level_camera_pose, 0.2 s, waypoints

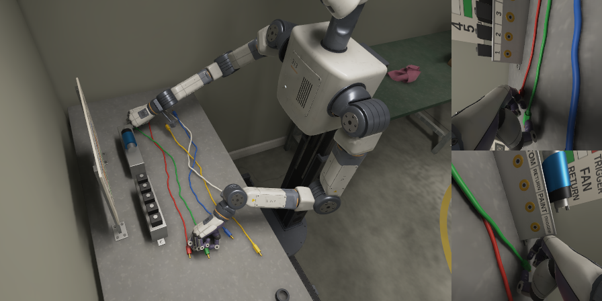R -323 1022 971, -46 83 31, -70 -13 -70, 13, tips 17 27 106, 17 67 108, 6 44 74, -10 40 66, -22 39 60. L 23 1024 408, 9 77 -64, 99 0 15, 14, tips 18 -27 106, 17 -67 108, 6 -44 74, -10 -40 66, -21 -39 59. Base. Camera 1026, 7 76 64, 100 -9 0
R419755493454583531430487430013t500500500i500500500m500500500r500500500l500500500 L506756352509577436599500515014t500500500i500500500m500500500r500500500l500500500 B500500500

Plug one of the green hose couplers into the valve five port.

R419757492453583532430488429013l500500499 L506757352509577436599500514014i501500500
